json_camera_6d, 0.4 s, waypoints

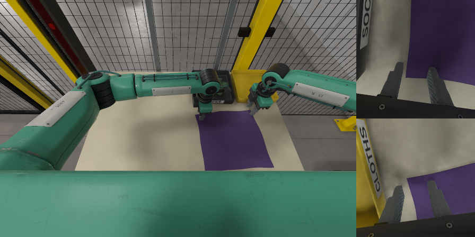R 350 -46 718, -1 52 85, 7 85 -52, 37. L 107 -21 708, -1 52 85, 8 85 -52, 37. Base. Head 0 58. Camera 1438, 0 -52 -85
{"right": {"position": [0.350, -0.046, 0.718], "rotation": [0.997, -0.058, 0.045, 0.073, 0.853, -0.518], "gripper": 0.037}, "left": {"position": [0.107, -0.021, 0.708], "rotation": [0.997, -0.067, 0.047, 0.082, 0.851, -0.518], "gripper": 0.037}, "base": [0.000, 0.000, 0.000], "head": [0.001, 1.021]}

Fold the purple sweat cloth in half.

{"right": {"position": [0.343, -0.047, 0.710], "rotation": [0.997, -0.070, 0.043, 0.082, 0.856, -0.511], "gripper": 0.037}, "left": {"position": [0.107, -0.021, 0.708], "rotation": [0.997, -0.067, 0.045, 0.081, 0.851, -0.519], "gripper": 0.037}, "base": [0.000, 0.000, 0.000], "head": [0.000, 1.021]}
